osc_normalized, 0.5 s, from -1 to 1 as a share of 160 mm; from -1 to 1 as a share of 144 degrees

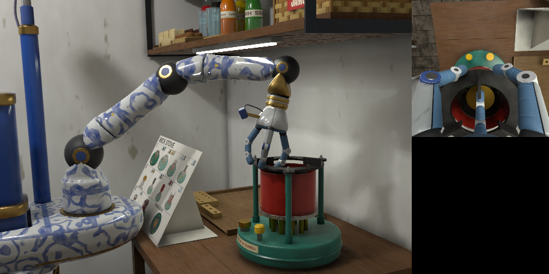R 477 -317 254, -28 0 -96, 50 85 -15, 59, tips 0 -36 146, 31 16 146, -37 21 146. Base. Camera -107 -1376 500, 37 92 -14, 93 -38 -3

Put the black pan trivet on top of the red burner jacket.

[-0.087, -0.113, -0.021, -0.037, -0.082, 0.004, -0.43, 0.000, -0.071, 0.001, 0.071, 0.041, -0.001, -0.052, 0.033, 0.002, 0.000, 0.000, 0.000]
